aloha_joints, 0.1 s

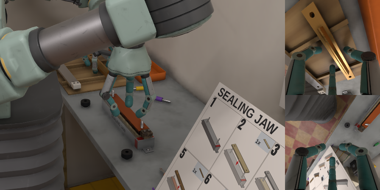R joints 119 25 -107 127 -95 85 -123, 352 -73 199, 0 0 -100, 97 24 0, 41, tips 0 -29 146, 25 14 146, -25 14 147. L joints 69 82 -82 89 -121 93 -9, 392 573 28, -1 0 -100, 98 21 -1, 64, tips 0 41 147, 34 -20 147, -34 -20 147. Torso joints 380. Base. Camera 132 -972 688, 24 86 -44, 97 -25 4
[1.203, 1.426, -1.423, 1.547, -2.110, 1.630, -0.151, 0.45, 0.000, 0.041, 0.147, 0.034, -0.020, 0.147, -0.034, -0.020, 0.147, 2.080, 0.437, -1.864, 2.221, -1.661, 1.482, -2.154, 0.29, 0.000, -0.029, 0.146, 0.025, 0.014, 0.146, -0.025, 0.014, 0.147, 0.380, 0.000, 0.000, 0.000]

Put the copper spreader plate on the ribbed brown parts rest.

[1.204, 1.426, -1.423, 1.546, -2.111, 1.632, -0.152, 0.46, 0.000, 0.042, 0.147, 0.036, -0.021, 0.147, -0.036, -0.021, 0.147, 2.080, 0.437, -1.864, 2.221, -1.661, 1.482, -2.154, 0.29, 0.000, -0.029, 0.146, 0.025, 0.014, 0.146, -0.025, 0.014, 0.146, 0.380, 0.000, 0.000, 0.000]
